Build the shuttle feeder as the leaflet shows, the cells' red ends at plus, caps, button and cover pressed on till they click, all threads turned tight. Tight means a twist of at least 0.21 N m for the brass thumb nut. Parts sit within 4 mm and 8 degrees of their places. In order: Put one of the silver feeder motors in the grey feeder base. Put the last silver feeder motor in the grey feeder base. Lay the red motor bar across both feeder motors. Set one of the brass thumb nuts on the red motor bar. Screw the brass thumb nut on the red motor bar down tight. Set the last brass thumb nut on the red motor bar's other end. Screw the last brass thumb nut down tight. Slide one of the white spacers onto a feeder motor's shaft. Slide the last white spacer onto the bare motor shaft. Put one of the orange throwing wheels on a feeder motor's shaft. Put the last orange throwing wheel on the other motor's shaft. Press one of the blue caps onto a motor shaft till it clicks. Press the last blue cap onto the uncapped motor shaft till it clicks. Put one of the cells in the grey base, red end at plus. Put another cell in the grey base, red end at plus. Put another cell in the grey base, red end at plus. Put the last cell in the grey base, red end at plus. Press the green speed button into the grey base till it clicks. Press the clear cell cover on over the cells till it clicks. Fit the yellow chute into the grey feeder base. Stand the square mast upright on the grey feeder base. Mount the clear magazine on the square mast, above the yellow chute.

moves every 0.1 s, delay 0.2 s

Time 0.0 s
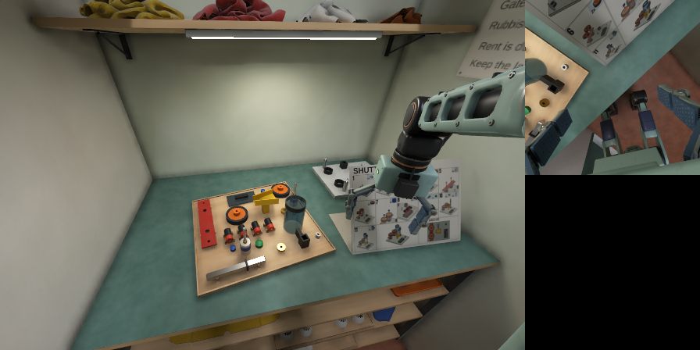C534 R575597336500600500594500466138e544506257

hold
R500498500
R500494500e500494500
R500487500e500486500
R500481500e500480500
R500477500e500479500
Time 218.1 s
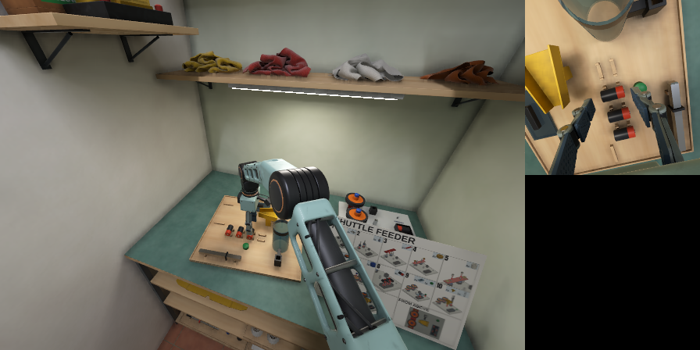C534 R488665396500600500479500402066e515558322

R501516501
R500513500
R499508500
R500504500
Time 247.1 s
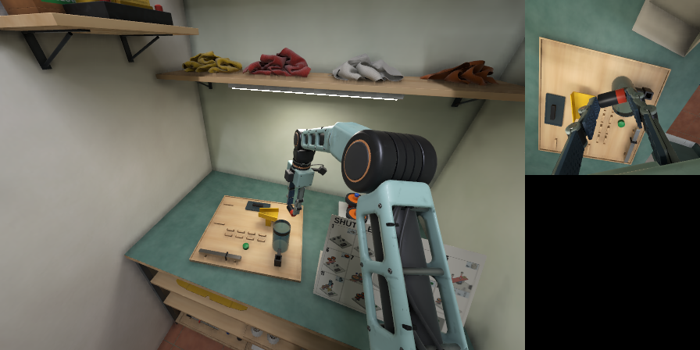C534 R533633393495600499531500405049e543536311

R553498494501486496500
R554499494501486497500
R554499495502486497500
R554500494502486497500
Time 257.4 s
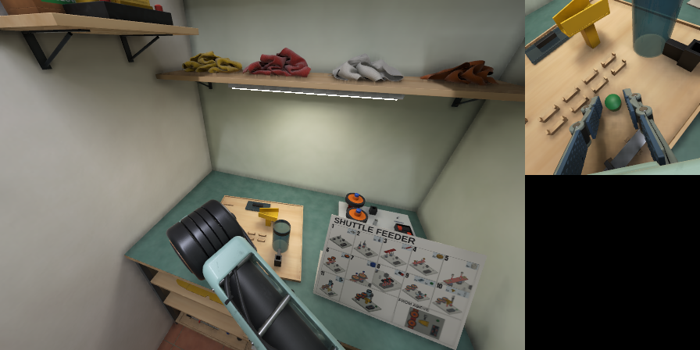C534 R479680381549572549571500429035e476562299

hold
hold
hold
R500491500
R501480500
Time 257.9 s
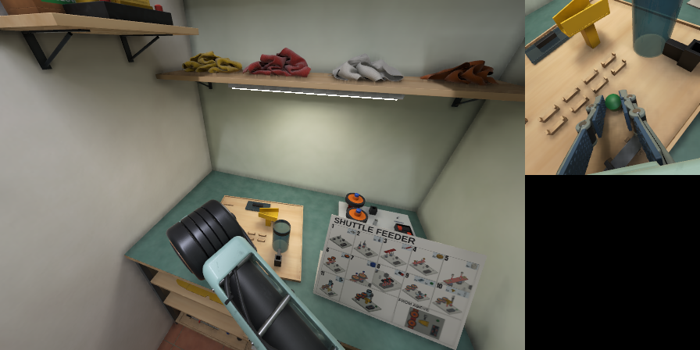C534 R479680381549572549571500429026e476562299

R503466500
R507457501e517468495
R513451503
R520451504
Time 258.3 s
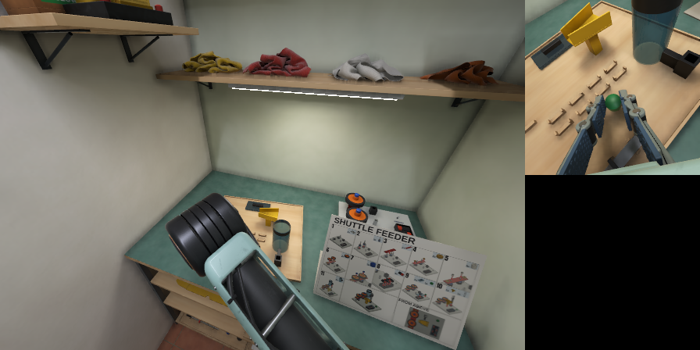C534 R480672381549572549571500429026e479556298

R527454506
R534459507500500500500
R541465509
R544471509500499499500
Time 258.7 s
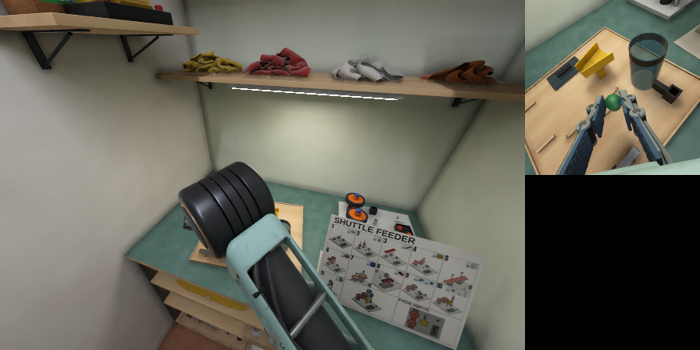C534 R488651383549572549571500430026e489540294

R547475510
R549479511
R550483511500500500500
R551486511
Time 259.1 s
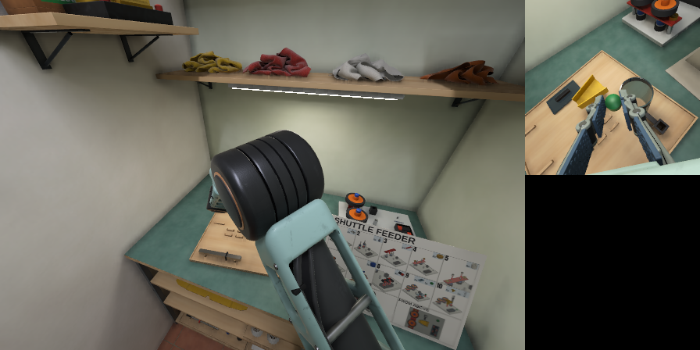C534 R507637386549572550572500430026e500529291

R551488510500499500500
R552490511
R552492511500499500500
R554493511
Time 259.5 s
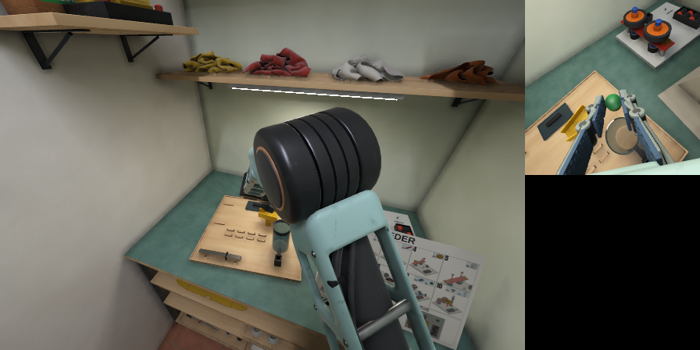C534 R529631391548572550572500431026e511523290

R552493511500499500500
R553494511
R552496511501499500500
R553496511
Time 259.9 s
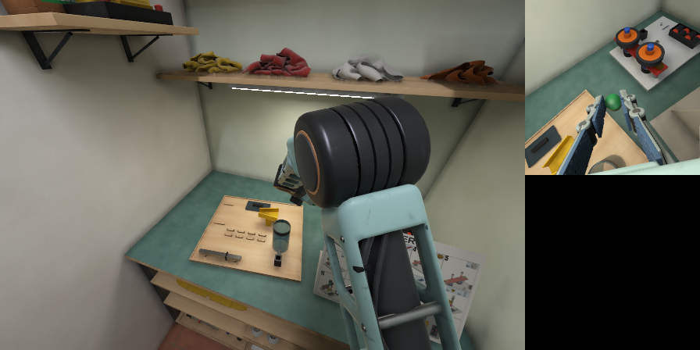C534 R553628395547572550573499432026e520521292

R554497511500499500500
R554498511500499500500
R553498511
R553499511
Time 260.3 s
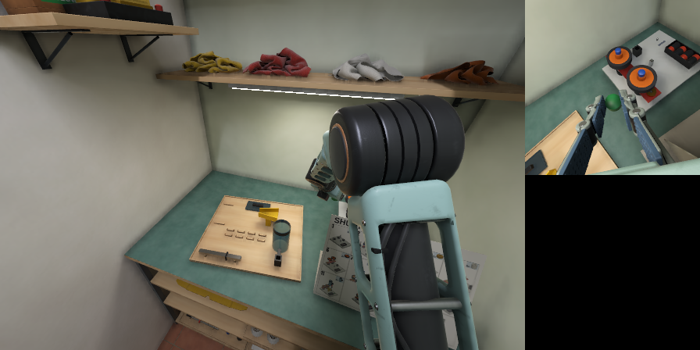C534 R576626400547572551574499433026e530522295

R553499511500499500500
R554500511
R554500511501499500500
R552501511e542513505
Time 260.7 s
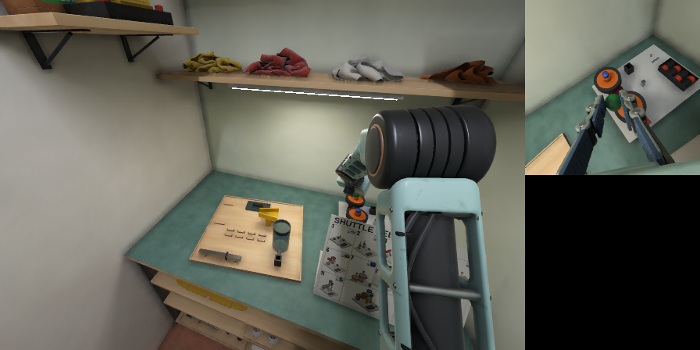C534 R596626404546572551574499433026e544525300

R553502511501499499500
R555503511
R553503511500498500500
R553504511
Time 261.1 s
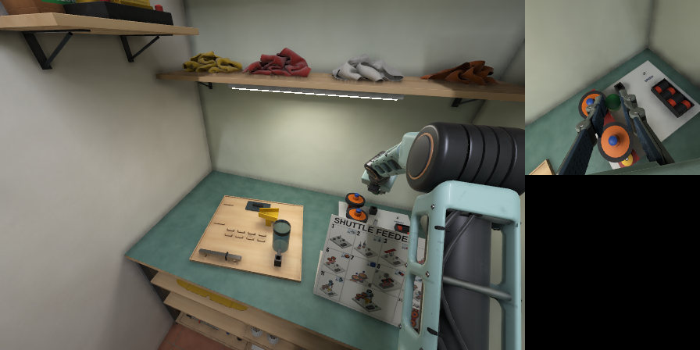C534 R622626409546572552575499434026e562531302

R552506511
R552508511
R551511511
R548517510
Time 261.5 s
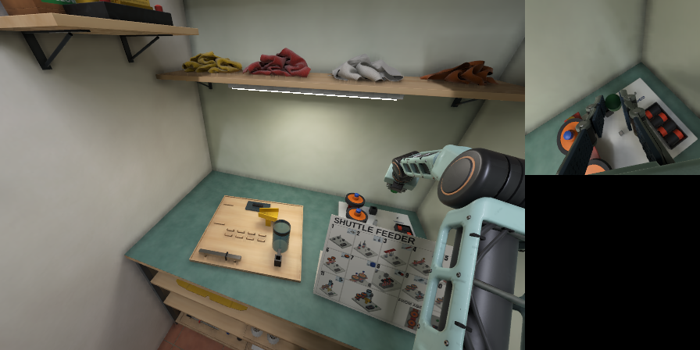C534 R643628413545573552576499435026e581543304

R537530508
R524542506
R511549504
R502553502
